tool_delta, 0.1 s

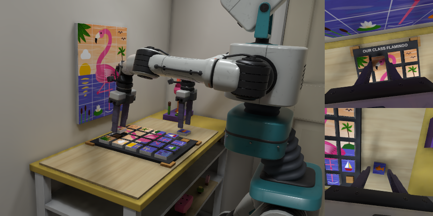R 127 394 1321, 0 100 0, 53 0 85, 64. L -167 387 1189, -11 99 6, 47 0 88, 48. Base. Camera 455, 1 24 97, 100 -6 0

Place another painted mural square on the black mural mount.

R499502513500500500500 L503501515500501500497
